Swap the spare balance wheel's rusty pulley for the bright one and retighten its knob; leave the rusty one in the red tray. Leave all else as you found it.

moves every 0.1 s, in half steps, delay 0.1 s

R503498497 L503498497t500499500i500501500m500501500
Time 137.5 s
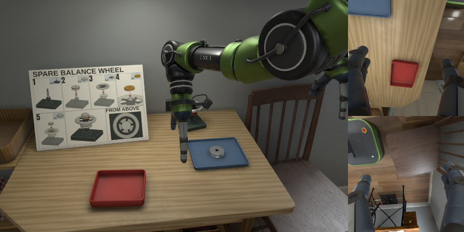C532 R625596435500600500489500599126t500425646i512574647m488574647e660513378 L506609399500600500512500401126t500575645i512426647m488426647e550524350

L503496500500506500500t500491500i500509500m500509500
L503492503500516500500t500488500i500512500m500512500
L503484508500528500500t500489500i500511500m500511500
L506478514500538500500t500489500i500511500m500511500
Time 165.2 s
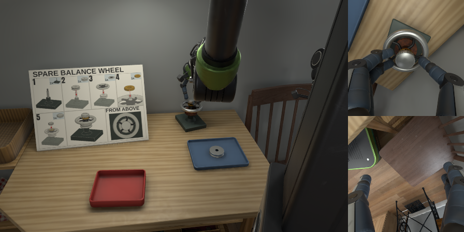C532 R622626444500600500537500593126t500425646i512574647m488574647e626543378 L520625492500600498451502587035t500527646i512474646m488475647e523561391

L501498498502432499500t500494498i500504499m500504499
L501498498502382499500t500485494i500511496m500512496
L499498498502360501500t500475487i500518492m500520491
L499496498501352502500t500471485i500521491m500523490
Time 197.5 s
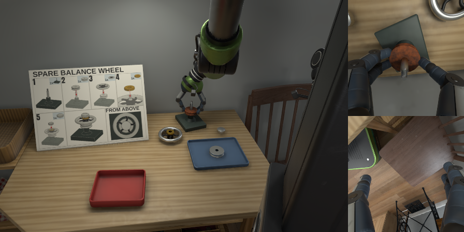C532 R622626444500600500537500593126t500425646i512574647m488574647e626543378 L519638492500600500400500508046t500530644i512467646m488468646e528549411

L501474496
L501460496
L501446496
L501436496
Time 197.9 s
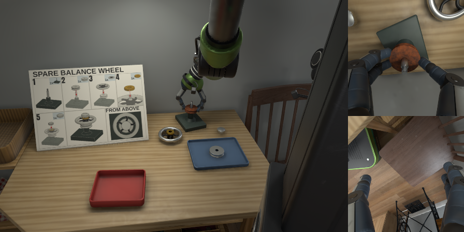C532 R622626444500600500537500593126t500425646i512574647m488574647e626543377 L519633492500600500400500508046t500530644i512467646m488468646e528551408

L501430496
L498426493500498500500
L481434464500496500500
L461448430500490500500
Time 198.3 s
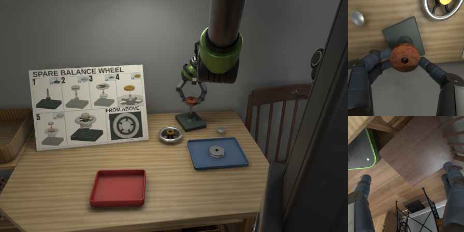C532 R622626444500600500537500593126t500425646i512574647m488574647e626543378 L519622491500600500400500507046t500530644i512467646m488468646e527554404

L443466396500486500500
L431482378500482500500
L427494371500480500500
L425504368500478500500
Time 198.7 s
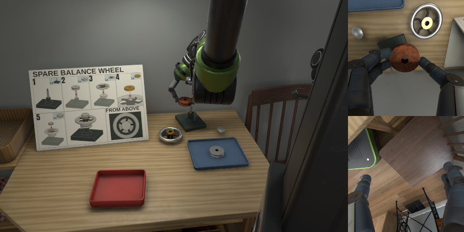C532 R622626444500600500537500593126t500425646i512574647m488574647e626543377 L510619476500600500400500500045t500530644i512467646m488468646e524561392

L427508369500478500500
L427512369500478500500
L427514369498478499500
L425516368498478501500
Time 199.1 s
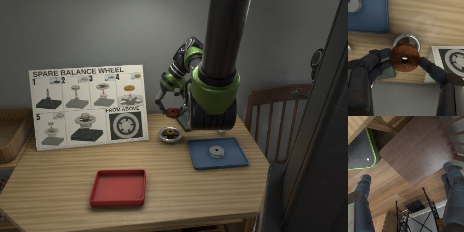C532 R622626444500600500537500593126t500425646i512574647m488574647e626543378 L497621453501600501401501486045t500530644i512467646m488468646e520568369

L425516368499478502500
L427518369499478502500
L427520369499478502500
L427524371500480500500
